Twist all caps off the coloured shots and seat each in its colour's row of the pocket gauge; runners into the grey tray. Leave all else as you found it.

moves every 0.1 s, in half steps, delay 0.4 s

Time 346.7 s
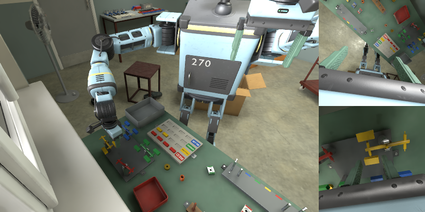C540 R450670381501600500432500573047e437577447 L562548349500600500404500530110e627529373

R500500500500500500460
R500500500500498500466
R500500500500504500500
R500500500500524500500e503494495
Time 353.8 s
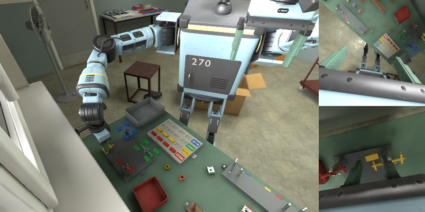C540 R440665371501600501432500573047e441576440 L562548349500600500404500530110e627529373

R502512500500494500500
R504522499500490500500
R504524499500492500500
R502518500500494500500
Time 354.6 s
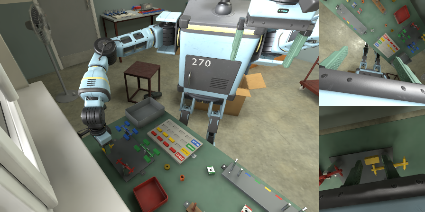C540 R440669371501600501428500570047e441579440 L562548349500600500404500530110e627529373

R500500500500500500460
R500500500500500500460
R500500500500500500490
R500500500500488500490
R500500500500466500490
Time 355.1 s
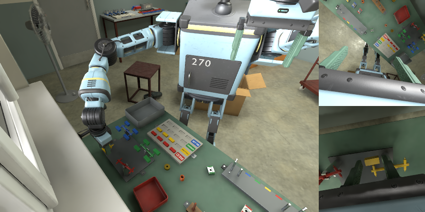C540 R440670371501600501428500569044e441579439 L562548349500600500404500530110e627529373

R498500500500450502500e500496500
R494500499498444502500
R498502498500454500500
R500500500
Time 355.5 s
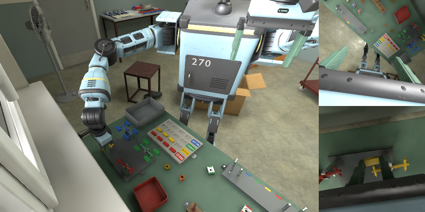C540 R441670371501600501425500566033e442579439 L562548349500600500404500530110e627529373

hold
R500500500500500500500
hold
R500500500
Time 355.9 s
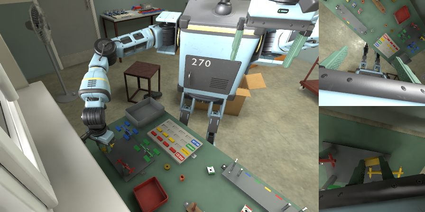C540 R440670371500600500407500536033e441579440 L562548349500600500404500530110e627529373

R500494498
R495484495500502500500
R505472495500506500500
R531462504500510500500
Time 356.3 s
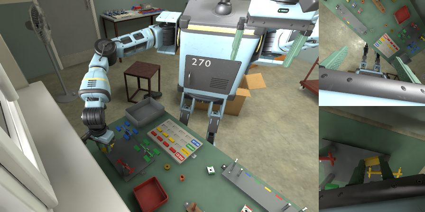C540 R440670371500600501406500534033e441579439 L562548349500600500404500530110e627529373

R562468512500514500500e493468509
R589484518500516500500
R604496522500518500500
R608502523500520500500
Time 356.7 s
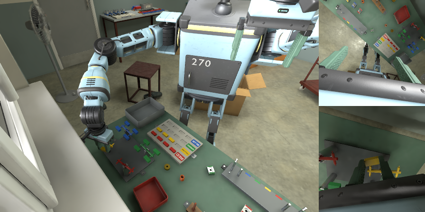C540 R440667370500600501407500536033e441578440 L562548349500600500404500530110e627529373

R606500524500520498500e510490483
R606500522500520498500
R608500523502520500500
R608500523502520500500
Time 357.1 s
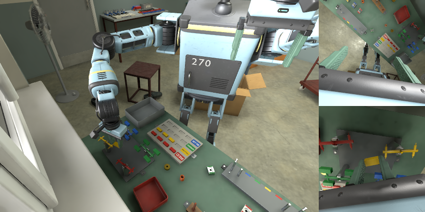C540 R458662374499600500411499546033e440573441 L562548349500600500404500530110e627529373

R608504523500520498500
R606512524500520498500e534506455
R604524522500516500500
R602532522500514500500
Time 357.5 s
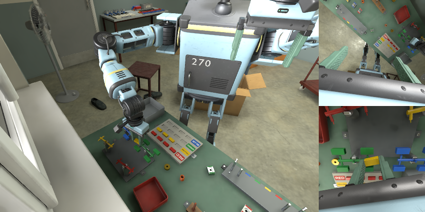C540 R481663380500600500419499559033e443572436 L562548349500600500404500530110e627529373

R600540523500512500500
R596544521
R583548517e557538460
R560552512e547536471
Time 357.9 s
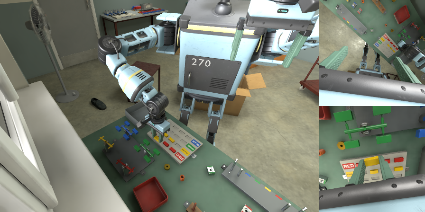C540 R504665385500600501428500569033e450574426 L562548349500600500404500530110e627529373

R533548508e530532486
R511538505e514526496
R502520500e504512499
hold
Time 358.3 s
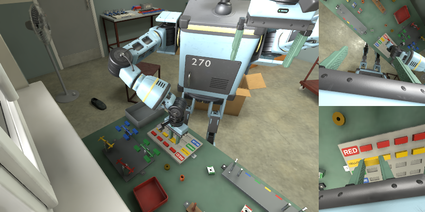C540 R524675389500600501432499573033e463582416 L562548349500600500404500530110e627529373

hold
hold
hold
R498504500500502500500
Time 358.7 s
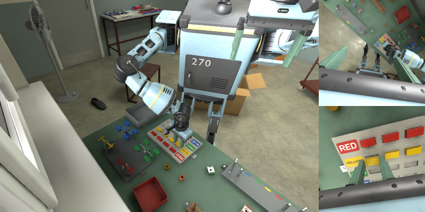C540 R529682390500600501432500573033e467588414 L562548349500600500404500530110e627529373

R498508500
R498510500
R498510498
R500510498
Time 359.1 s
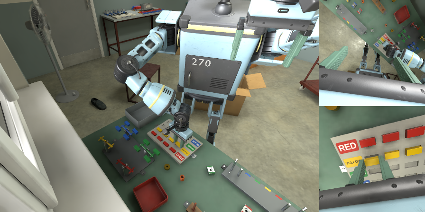C540 R529683390500600501432500573033e467588414 L562548349500600500404500530110e627529373

R500508500
hold
R500502500
hold
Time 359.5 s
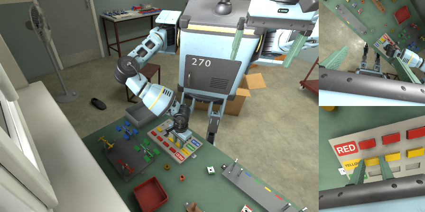C540 R528685390500600501432500574033e467589415 L562548349500600500404500530110e627529373

hold
R500502500500500500510
R500502500500500500505
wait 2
R498490500
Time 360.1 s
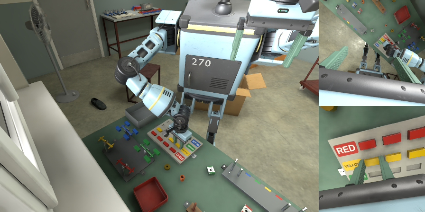C540 R528685390500600500432500574033e467590415 L562548349500600500404500530110e627529373

R494474499
R475456495
R444446492
R417442487500502500509e441446538
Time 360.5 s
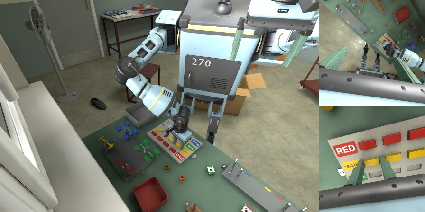C540 R528685390500600500432500574038e467590415 L562548349500600500404500530110e627529373

R407444485e440446545
R407448485e444454550
R405452485e449464553
R409460484e458472548
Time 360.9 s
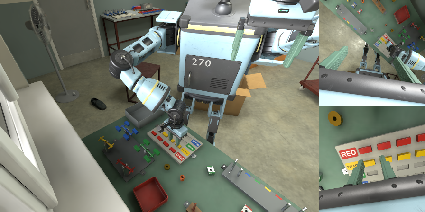C540 R520676389500600500432500574038e461584418 L562548349500600500404500530110e627529373

R419480487e469486539
R440498490e481496525
R467510494
R488514500
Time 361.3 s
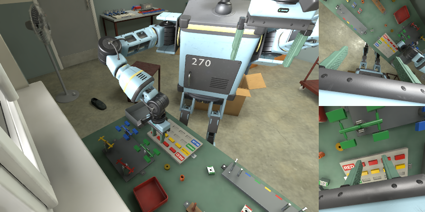C540 R499664385500600500433500574047e449573428 L562548349500600500404500530110e627529373

hold
R500502498
hold
R500500500
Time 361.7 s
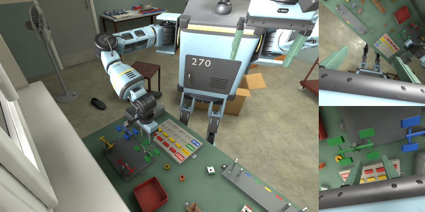C540 R489665384500600500433500574047e444572435 L562548349500600500404500530110e627529373

R500506500
R498518500500498500500
R496524501
R496522501
R498514500
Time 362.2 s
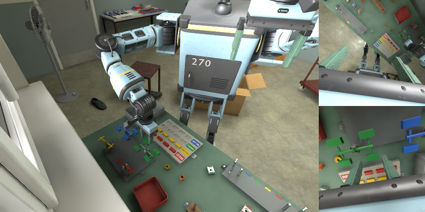C540 R489665384500600500433500574047e444573434 L562548349500600500404500530110e627529373

hold
hold
R500500500500498500460
R500500500500498500460
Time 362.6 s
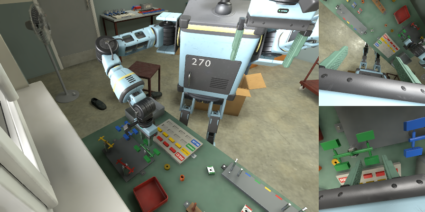C540 R488670384500600500432500574047e445575434 L562548349500600500404500530110e627529373

R500500500500500500460
R500500500500500500466
R500500500500496500500
R500500500500478500500
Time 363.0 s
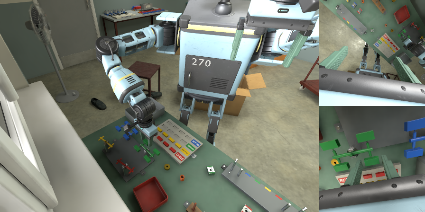C540 R488670384500600500432500573039e445575434 L562548349500600500404500530110e627529373

R500500500500456500500
R504500501502444498500e503494495
R504500501502446500500
R500498498500468500500
